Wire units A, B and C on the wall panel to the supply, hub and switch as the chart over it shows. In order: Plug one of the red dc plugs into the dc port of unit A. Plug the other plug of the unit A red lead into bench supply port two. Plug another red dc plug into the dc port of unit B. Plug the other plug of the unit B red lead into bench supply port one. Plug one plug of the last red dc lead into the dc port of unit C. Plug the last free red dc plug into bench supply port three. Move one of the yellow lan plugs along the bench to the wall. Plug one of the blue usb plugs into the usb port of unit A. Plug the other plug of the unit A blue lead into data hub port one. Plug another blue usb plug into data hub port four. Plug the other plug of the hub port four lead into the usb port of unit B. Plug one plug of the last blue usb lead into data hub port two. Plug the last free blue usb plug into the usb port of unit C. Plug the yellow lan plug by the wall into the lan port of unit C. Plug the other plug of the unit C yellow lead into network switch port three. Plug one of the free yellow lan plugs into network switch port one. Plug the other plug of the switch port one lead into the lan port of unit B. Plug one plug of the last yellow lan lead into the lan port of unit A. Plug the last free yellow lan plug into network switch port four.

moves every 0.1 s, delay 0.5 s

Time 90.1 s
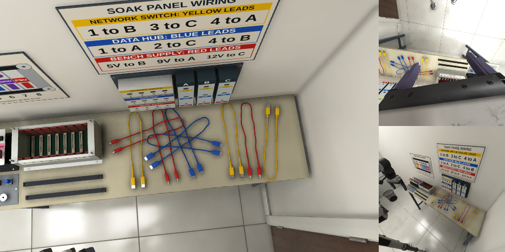C576 R427699223500600500412500453110e355678182

hold
B500498497
B501491490
B502482481
B503474472
B504467464
B504463459
B504462458
B504463459
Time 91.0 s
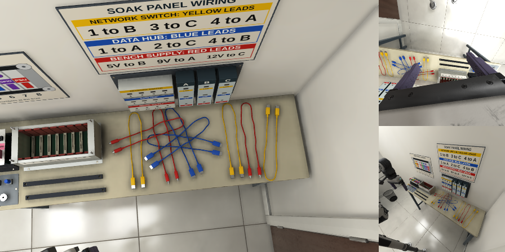C576 R430699224500600500411500455110e357678184

B504465462
B503471468
B503478476
B502487485
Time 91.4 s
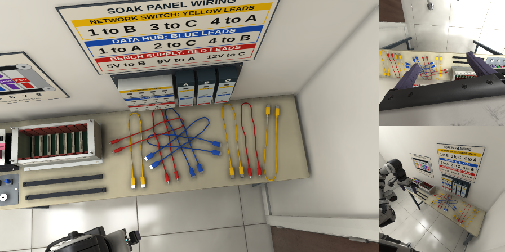C576 R455699235500600500407500464110e376678200

hold
hold
hold
hold
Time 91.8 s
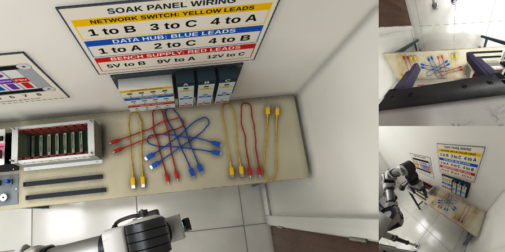C576 R480699242500600500403499474110e399678216

hold
hold
hold
R493501503502494501460
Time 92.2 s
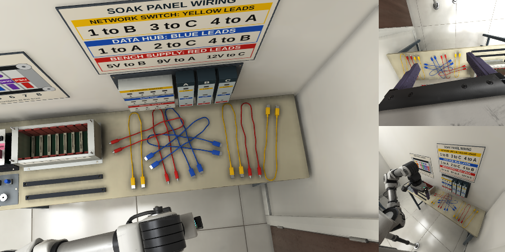C576 R483699242500600500403500476110e405678220

R486502507504486501460
R474505516507475503460
R465510526509467505460
R461517536510464507460e493492469
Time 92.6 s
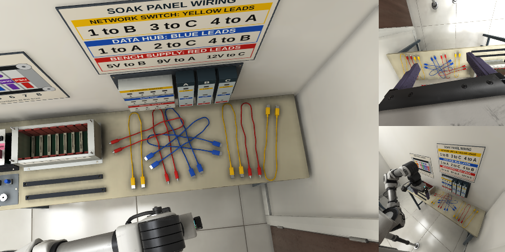C576 R483699243500600500403500476110e404678220

R461523542509465508460e497493480
R463529545507468508460e498503502
R466534546506471507469e501506513
R470538546505474507500e500514523
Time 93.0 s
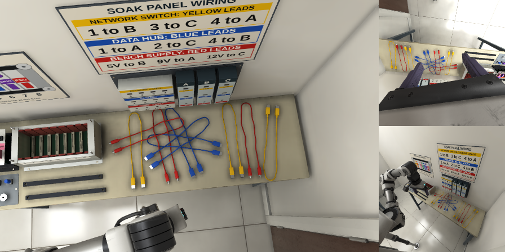C576 R476700247496600506412499452084e401678214

R473540545504476507500e502515527
R475543544503479507500e505513528
R476545543502480507500
R478546542502482506500
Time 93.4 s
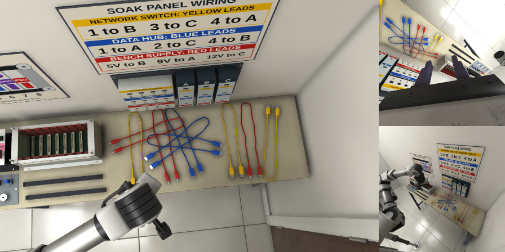C576 R460711265481597512445499416038e399677207

R480547541501483506500
R480549540501484506500
R481550539501484505500
R482550538500485505500
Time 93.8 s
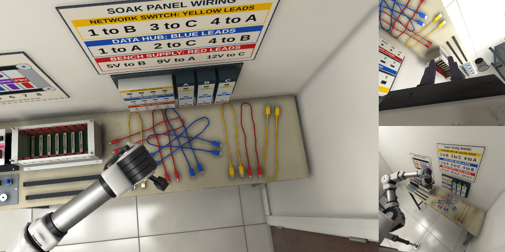C576 R449728283468594507476499403029e400682217

R484550536500487505500
R487546529500490504500e514523527
R489540521500493502500e510520519
R493528512500496501500
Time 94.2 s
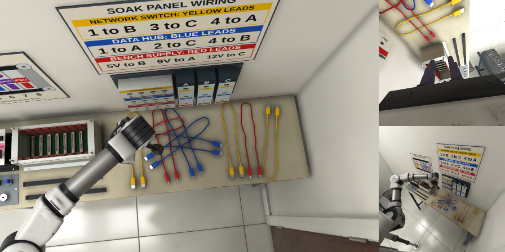C576 R440747300459591499501500400029e404688229

R497518505
R499508501
hold
hold
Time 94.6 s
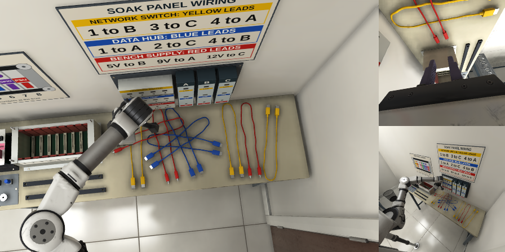C576 R433767313455589491519499402029e410698243

hold
R500507500
R500515500
R499524499
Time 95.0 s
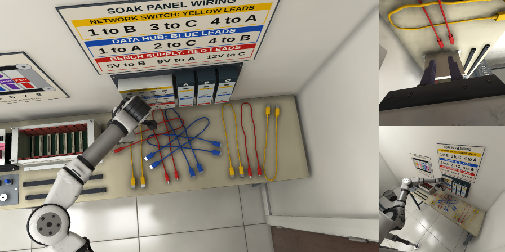C576 R431773315454588490522500402029e411703246

R498527499501501500500
R498526499
R497522499
R498517499
R498512500
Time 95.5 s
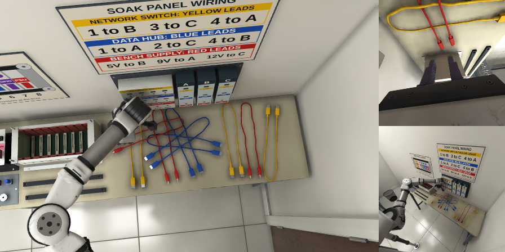C576 R431776315454588490522500402029e411704246

R498506500
hold
R500500500
hold
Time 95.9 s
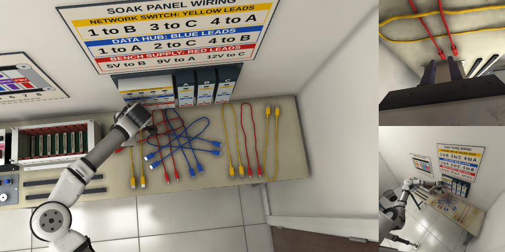C576 R430787314454588491521500402029e410709247

R500500500500500500471
R500500500
hold
hold
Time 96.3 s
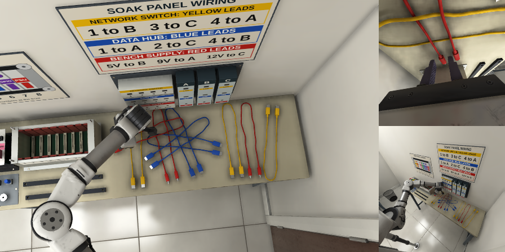C576 R430790314454588491521501402029e410711247

hold
hold
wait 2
R500495500
R502489500500501500500
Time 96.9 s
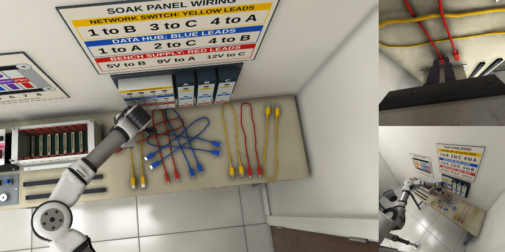C576 R430790314454588491521501402011e410711247

R509483501500507501500
R512484501500509501500
R508491501500506500500
hold
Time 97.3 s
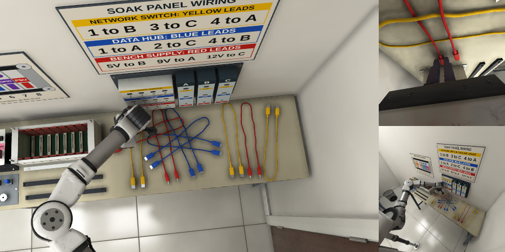C576 R430790314454588491521501402009e410711247

hold
R500500500
hold
hold
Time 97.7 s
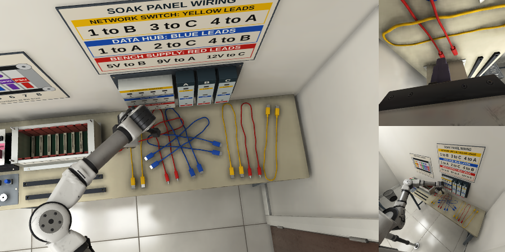C576 R433784315453588495512501401000e410707246

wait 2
R498496500500499500529
R496493500
R494491499500498499500
R495492499499498499500
R496495500
hold
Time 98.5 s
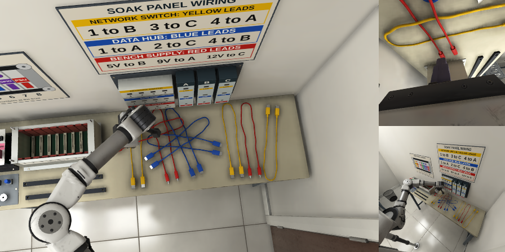C576 R433784315453588495512501401000e410707246

hold
hold
hold
hold
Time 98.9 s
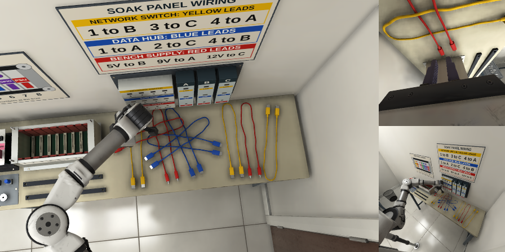C576 R431780314454589493514500401028e410705245

R500507500500501500500
R499514500
R498519500501501500500
R497518500
R497515499
R498511500
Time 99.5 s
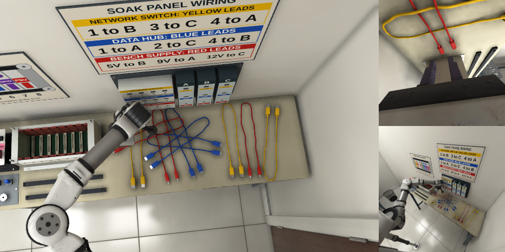C576 R431780315454589493514500401029e410705245

R499506500
hold
hold
hold
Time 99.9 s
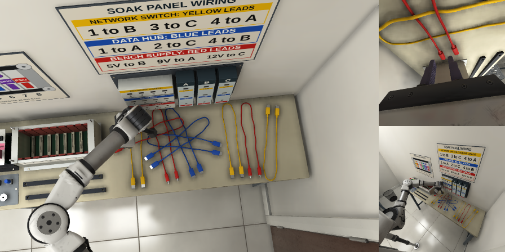C576 R430787315454589494513501401029e409708245

R500500500500500500471
hold
hold
hold
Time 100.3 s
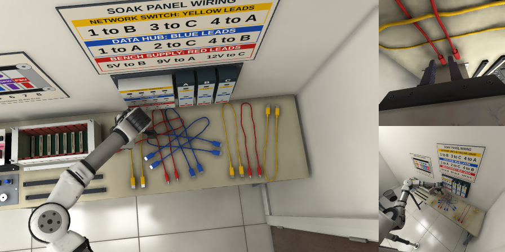C576 R430790315454589494513501401029e409710246

hold
hold
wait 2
R499500500500500500529
hold
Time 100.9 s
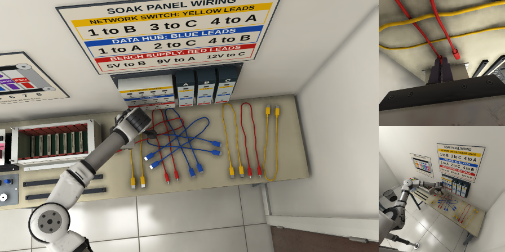C576 R430790315454589494513501401000e409710246

hold
hold
hold
hold
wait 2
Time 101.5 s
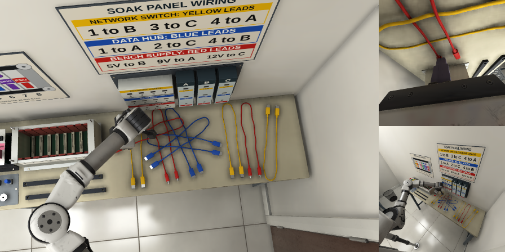C576 R429790315454589494513501401000e409710246

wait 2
R499502502500503499500
R497505504500506497500
R496506503500505497500
R497506502500503498500
R499504501
R500502500
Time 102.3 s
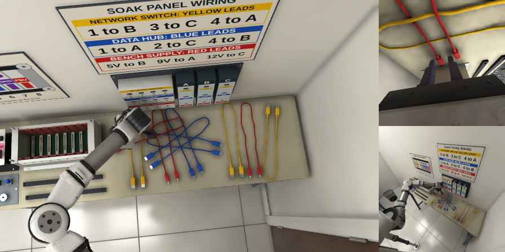C576 R429790315454589494513501401029e409710245

hold
hold
R500500500500500500471
hold
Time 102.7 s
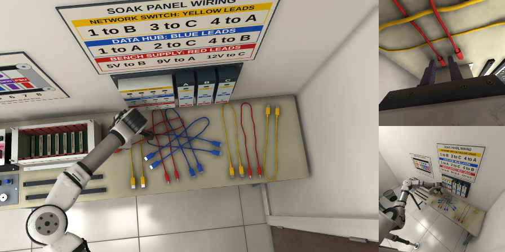C576 R428792316457590497507500400029e407711244

hold
hold
hold
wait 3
R500495500
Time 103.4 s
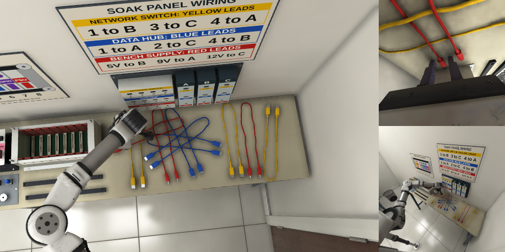C576 R428792316457590497507500400026e407711244

R502490500500501500500
R508484501500505500500
R518481501500512500500
R533480503500522501500
R547481504500531501500
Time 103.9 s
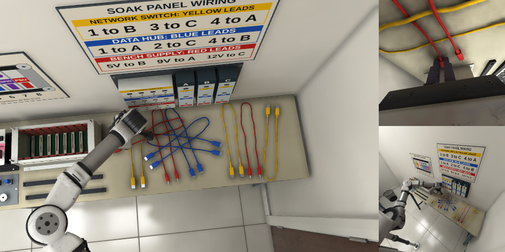C576 R428792316457590497507500400011e407711244

R555480505500537500500
R558478505500539500500
R558477505500539500500
R559476506500539500500
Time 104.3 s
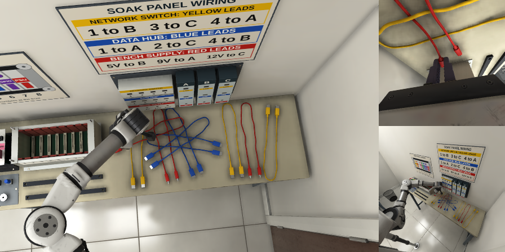C576 R432786316457590501498500400011e407708244

R559477506500540500500
R558479506500539500500
R554484507500537500500e509502508
R547488510501533500500
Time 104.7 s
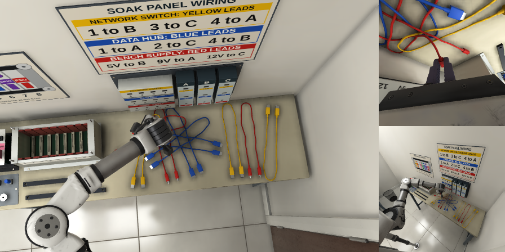C576 R453778318462590522451500413011e411701245

R533494513501523500500
R519497515500514500500
R508500514
R501500510
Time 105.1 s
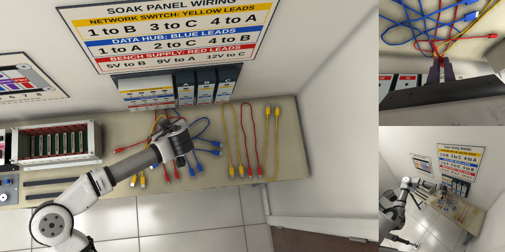C576 R477768320479590539412500453011e416697247

R499500505
hold
hold
hold
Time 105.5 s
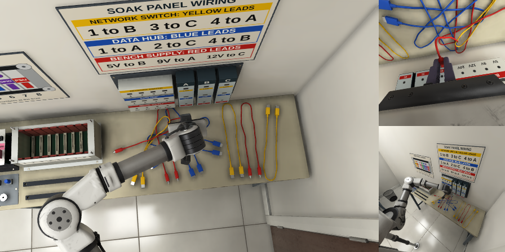C576 R492765324494589544401499487011e420699251

R501496503500501500500
R503493507501502500500
R503493509
R501496508
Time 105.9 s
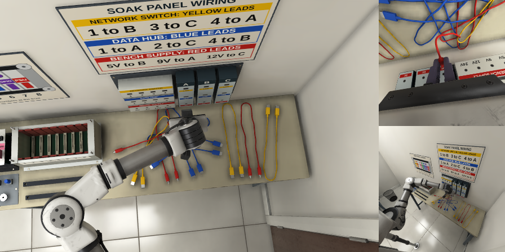C576 R493765327494589544401500489011e421700252

R499498505500501500500
hold
R500500500
hold
hold
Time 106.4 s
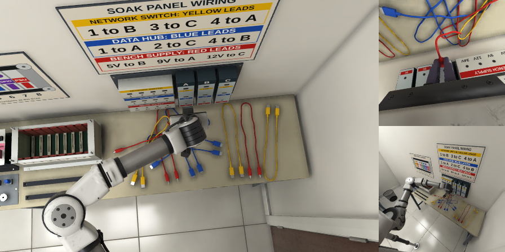C576 R494763329495589545400500490011e422700252

R500500502499499499500
R500500503
R500500504499500500500
R500500504
R500500505
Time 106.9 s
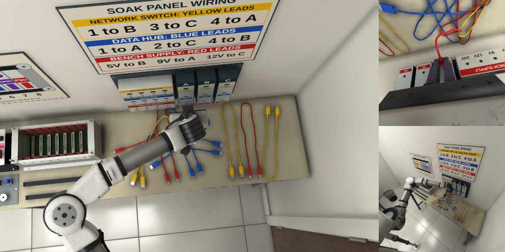C576 R493763331496589545400500491011e422700253

R500500506
R499501507
R499501509501500500500
R499501510503500500500
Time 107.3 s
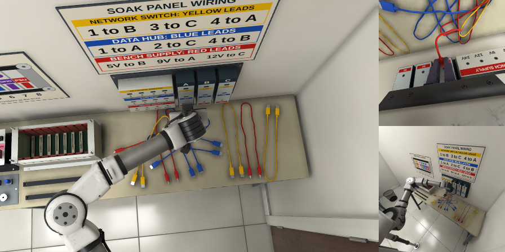C576 R493763332496590544400500491011e422700253

R499501511
R499501511503500500500
hold
hold
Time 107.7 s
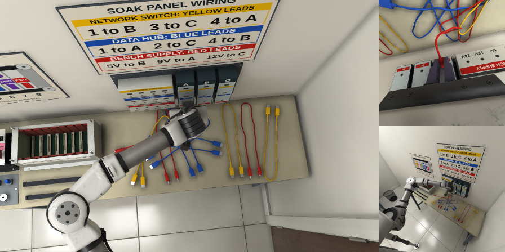C576 R493762334496590543400500491011e423701254

hold
R499501509503500500500
R499501511
hold
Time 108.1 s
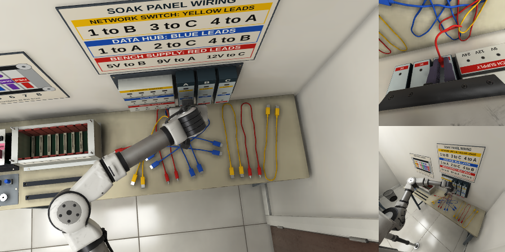C576 R493763335495590544400500490011e424701254

hold
R499501506502500499500
R500501501500500499500
R500500499
R500500498
hold
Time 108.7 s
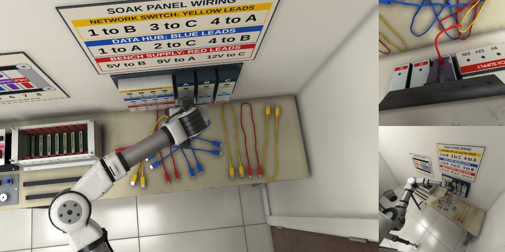C576 R493763335495589545400499490011e424701255

hold
R501500498499500500510
R501500498499500500509
hold
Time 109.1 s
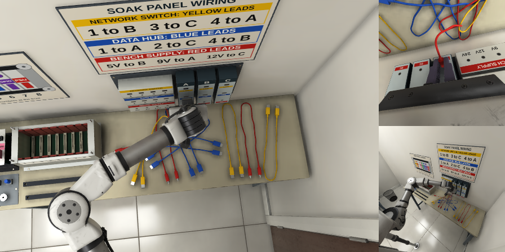C576 R493763335495589544400500490011e424701254

hold
R500500498
hold
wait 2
R500496497
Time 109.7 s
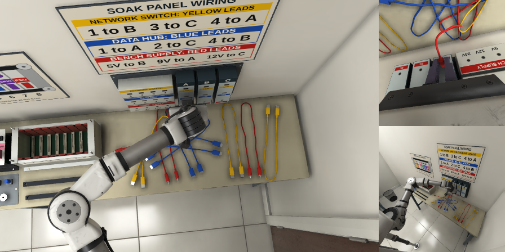C576 R493763335496590544400500490019e424701254

R500492494
R499484489500498500500
R495480484500494500509e493493493
R484481480500484500500e489501493
R471488477500473500500e487505493
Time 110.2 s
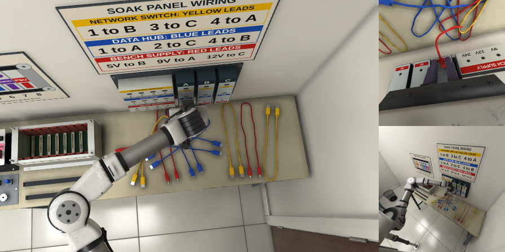C576 R493763335496590544400500490020e424701254

R459497476500463500500e488499491
R451504475501456500500e489494489
R446511475501452501500
R445516476500451501500
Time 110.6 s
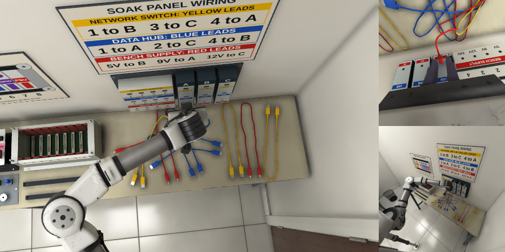C576 R492756329493590544401500484020e422698252

R445522478500451501500
R446528480500452501500e491506495
R448533483500454501500e491511497
R451536486500457501500e490516498
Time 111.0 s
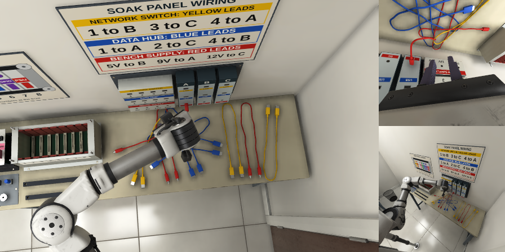C576 R474755319471589535424501435029e417698248

R459537489499465500500
R469535493500474500500
R482526496500486500500
R492516498500494501500
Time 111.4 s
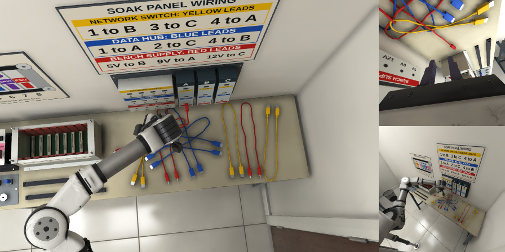C576 R451765311455589508484500401029e413699245

R497507499
hold
hold
hold
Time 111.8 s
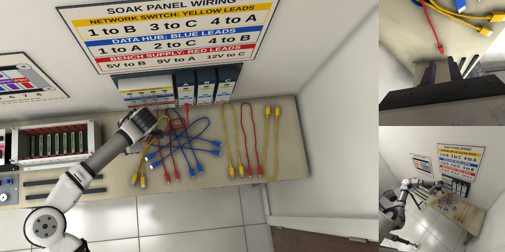C576 R436780307456589486530500404029e408706244

R500507500501501498500
R499514500
R497519499501501498500
R496520499
R497517499
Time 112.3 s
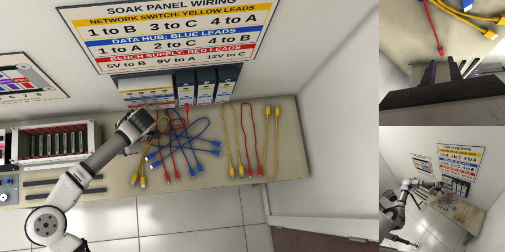C576 R434783306455588485532500405029e408709244

R498511500500500499500
R499506500
hold
hold
